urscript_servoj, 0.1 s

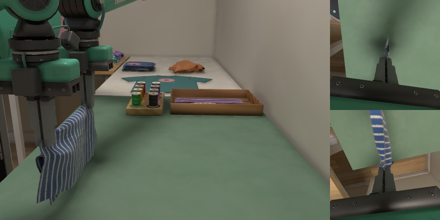R joints 107 88 -112 127 -93 85 -55, 408 -437 137, 0 -1 -100, 100 8 0, 2. L joints 97 -16 -100 88 97 -78 17, 394 -239 138, 0 0 -100, 100 9 0, 2. Torso joints 597. Base. Camera 664 -848 321, -15 94 -29, 99 16 1
servoj([1.8663, 1.5285, -1.9634, 2.2113, -1.6297, 1.4906, -0.9644]) # right
rq_move(249) # right
servoj([1.6959, -0.2726, -1.7480, 1.5361, 1.6942, -1.3622, 0.3029]) # left
rq_move(249) # left
set_torso([0.597])
set_base([0.000, 0.000, 0.0000])

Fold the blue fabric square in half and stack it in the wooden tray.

servoj([1.8953, 1.5093, -1.9117, 2.2136, -1.5714, 1.5542, -0.9335]) # right
rq_move(255) # right
servoj([1.7278, -0.2490, -1.7042, 1.5474, 1.7250, -1.4049, 0.2860]) # left
rq_move(255) # left
set_base([0.000, 0.000, -0.0003])
